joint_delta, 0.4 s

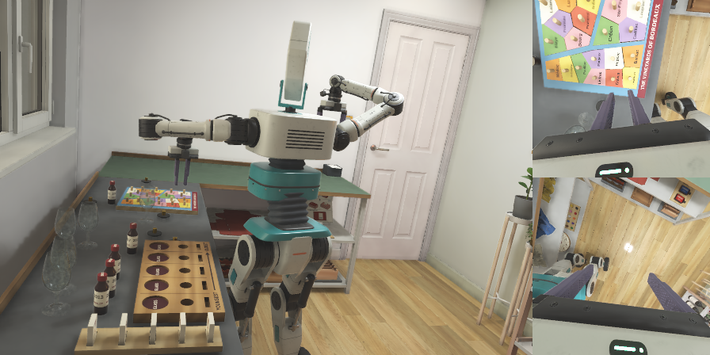R joints 17 124 12 115 -47 101 -152, 282 -374 423, 0 0 -100, 0 -100 0, 128. L joints 78 67 -83 113 -97 86 -137, 420 314 140, 4 0 -100, -5 -100 0, 31. Torso joints 375. Base. Camera -1315 864 614, 85 -49 -22, -47 -87 13

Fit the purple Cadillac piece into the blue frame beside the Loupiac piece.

L504536508537521523500500
